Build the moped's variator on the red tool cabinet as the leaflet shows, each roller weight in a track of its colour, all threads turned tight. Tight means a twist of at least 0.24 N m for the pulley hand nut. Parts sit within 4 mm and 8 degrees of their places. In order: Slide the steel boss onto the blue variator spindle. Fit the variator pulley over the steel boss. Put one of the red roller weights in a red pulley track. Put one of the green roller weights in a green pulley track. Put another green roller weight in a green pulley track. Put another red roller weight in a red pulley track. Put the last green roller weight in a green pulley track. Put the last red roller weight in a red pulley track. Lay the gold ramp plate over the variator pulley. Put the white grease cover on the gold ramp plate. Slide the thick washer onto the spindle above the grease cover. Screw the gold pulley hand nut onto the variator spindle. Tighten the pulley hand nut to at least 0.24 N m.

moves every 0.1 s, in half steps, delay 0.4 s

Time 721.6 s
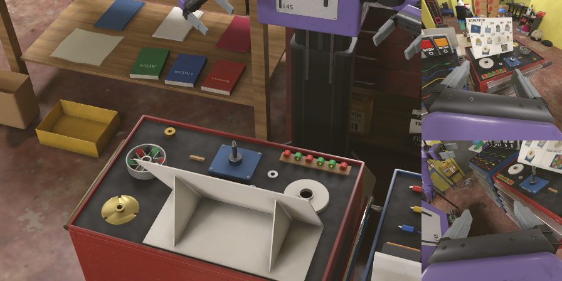C543 R480790683566544438426520435094e431804791 L591779623428530438437509577094e675818701

hold
B504500500
B514500501
B529500501
B542500502
B552500502
B558500503
B562500503
B561500503
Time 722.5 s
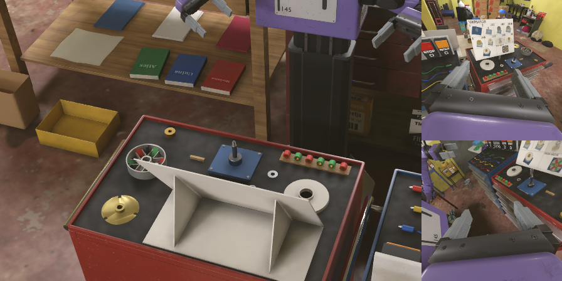C543 R478790677566543438426520435094e429804785 L589778617428530437437509577094e673818696

B555500503
B547500502
B536500502
B522500501
hold
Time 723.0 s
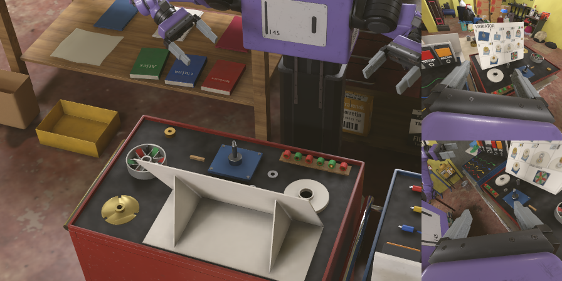C543 R467790646566544439427520435094e418804756 L579779586428530437436509577094e663818668

hold
hold
hold
hold
hold
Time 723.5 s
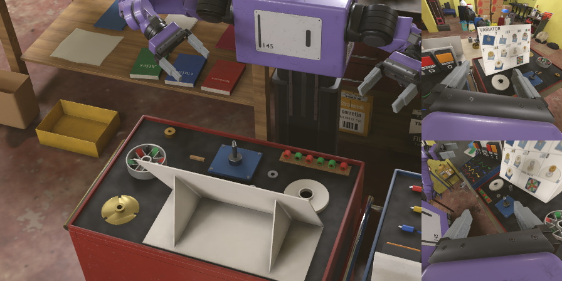C543 R463791632567544440427521434094e412804740 L575779574429530437436509576094e657818654

hold
hold
R483510483507512503484 L471510499503498495482e513466492
R463522461513526506467 L440524492509498492460e518432475
R448532444520536509500 L402538485516496487460
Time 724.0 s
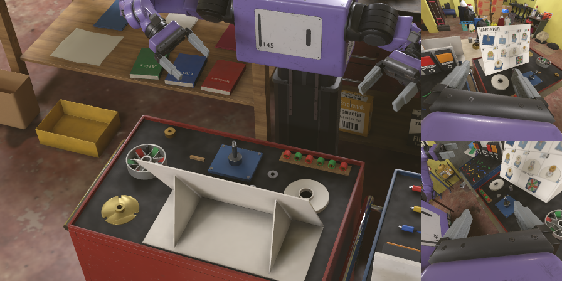C543 R463790633567544440427520434094e412804740 L575779574429530437436509576094e657818654

R441536439522540509485 L380546483520496485475
R439536437522542511500 L368550483521494482500
R437536439522544511500 L366552483521494482500
R439538439522544511500 L366554483521494482500
R440542441522544511500 L366554483521494482500
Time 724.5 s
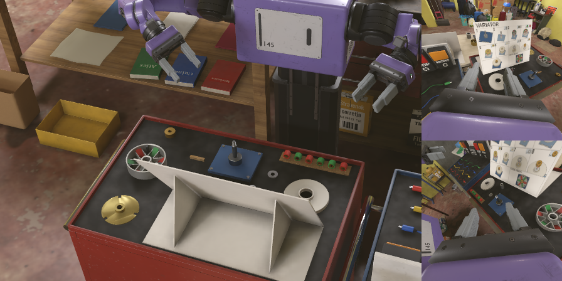C543 R457794627557550435419522446048e411801739 L565783573431537438435508576041e660810651

R442546443522544511500 L366552483521494482500
R443550447522544511500 L364552484521494482500
R445554450522544511500 L364552484521494482500
R448558454522544511500 L364554486521494482500
R451562457522544511500 L368562487521494482500
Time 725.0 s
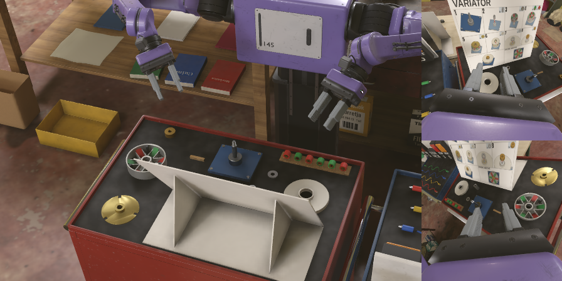C543 R445802615532564431405522477046e407791732 L537793569440555442433505574040e652775629

R453566459522544513500 L378576487521494482500
R456568465522542513500 L397596490521494482500
R458572468522542513500 L420614493522494484500
R461572470522542511500 L449626496520496485500
R465574473522542511500 L474624500518496485500
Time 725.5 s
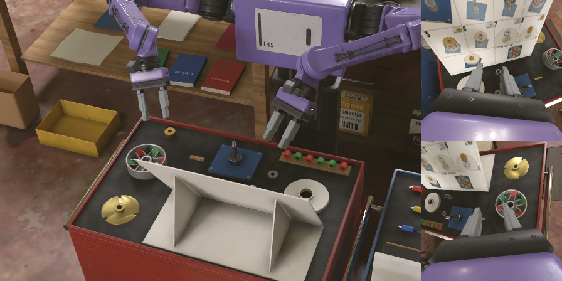C543 R434814605506577436402517510046e405781721 L509805566451571450430502572040e621753611

R472564478518538509500 L492602501514496488500
R479550483513530508500 L500574500511496492500
R487530492509518505500 L502542500
R493514497505508503500
hold
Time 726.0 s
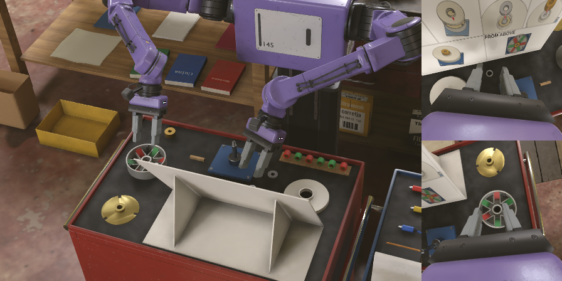C543 R426827599485585449408506538046e406772705 L496826565461582459428501569040e597757602

hold
hold
hold
L500524498
L498546498502500498500
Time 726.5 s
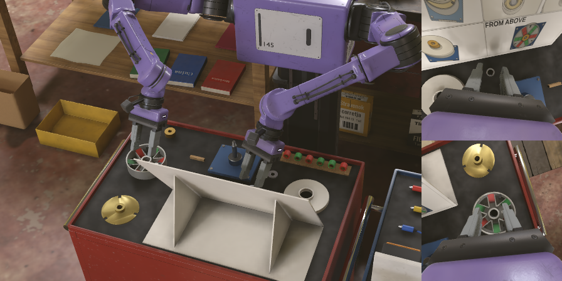C543 R423834596476587458413500550046e408770697 L496836565464585462427500568040e593760600

L498554498
L498544500
L500526500
hold
hold
L500500500500500500472
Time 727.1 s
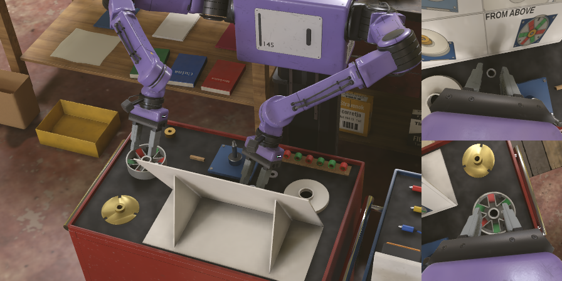C543 R423834596476587458413500550046e408770697 L496843564465586463427500568040e592763599

hold
hold
hold
hold
hold
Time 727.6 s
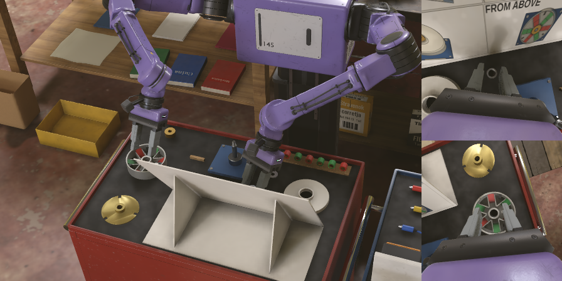C543 R423834596476587458413500550046e408770697 L496845564465586463427500568021e591764599

L500470502500502500500
L500438502500504500500
L500400502500508500500
L497384509500514500500
L489384532500516500500
L479398560500518500500
L469432594500518500500
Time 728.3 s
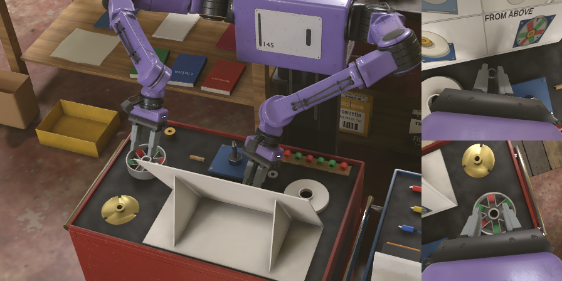C543 R423834596476587458413500550046e408770697 L496839564465586463428500569020e592763599

L460466614500518500500
L459494622502518498500
L460506616502516498500
L470514590502514500500
L480518564500510500500
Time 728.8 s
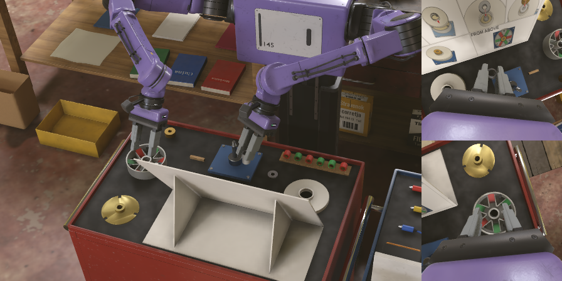C543 R423834596476587458413500550046e408770697 L492819575461586467436500577020e595754604

L489516534
hold
hold
L500500502
hold
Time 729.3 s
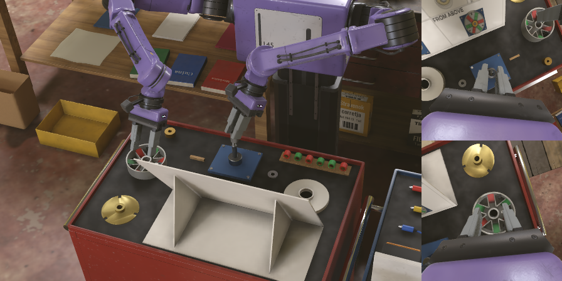C543 R423834596476587458413500550046e408770697 L485821595459586471444501583020e590751605

hold
L500504502500500502500
L500508502
L500516502
L502522500498500502500
L502526500
L500528500
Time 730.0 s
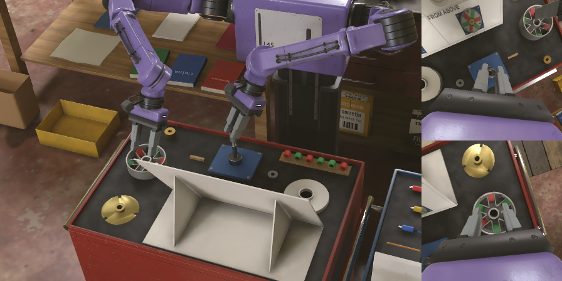C543 R423834596476587458413500550046e408770697 L485822596458586472445500583020e589751605

L500528500500500500500
L500532502
L500534500
L500538500
L500536500
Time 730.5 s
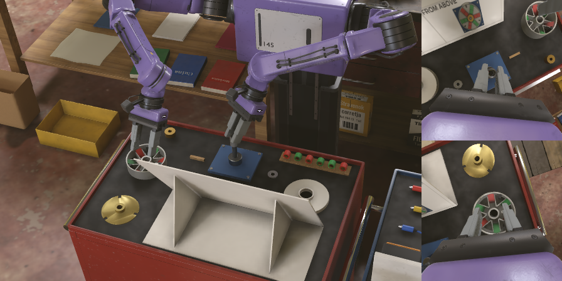C543 R423834596476587458413500550046e408770697 L485827596457586471445500583020e588753604

L500534502
L500526502
L500520502
L500512500
hold
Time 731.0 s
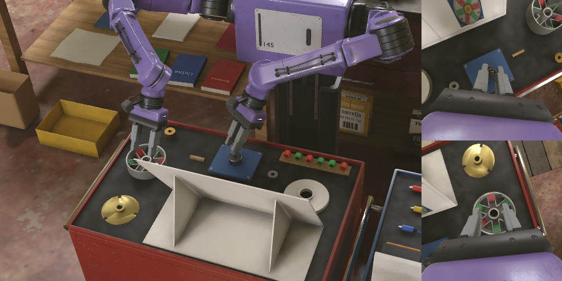C543 R423834596476587458413500550046e408770697 L485833596457586471445500583020e586755603

hold
hold
L500500500500500500510
hold
hold
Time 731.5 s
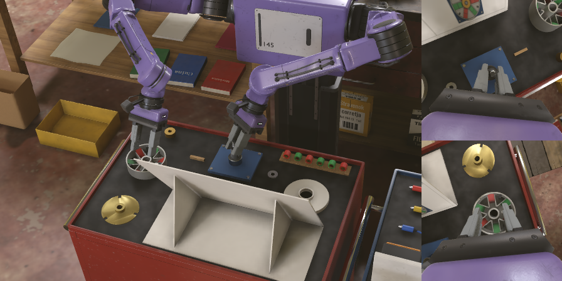C543 R423834596476587458413500550046e408770697 L485837596457586471445500583020e585757602

hold
R500502500 L502494500
R498522500 L502470502500504500500
R498544498500502500500 L504440501500508500500
R498550498 L516410499500520498500
R500542500 L534400497500532498500
R500524500 L571422490502540498500
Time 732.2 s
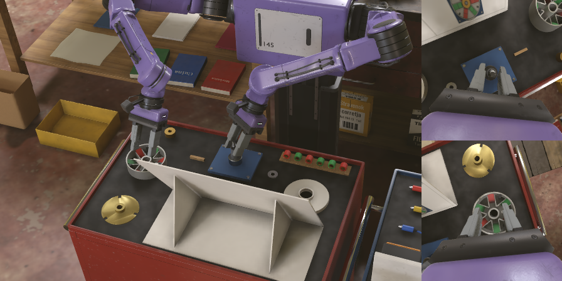C543 R423834596476587458413500550046e408770697 L485837596457586471445500583030e585757602

L605454487502544498500
L629484481501546496500
R502500500500500500475 L639498479501546496500
L640506479501546496500
L641512481501546496500
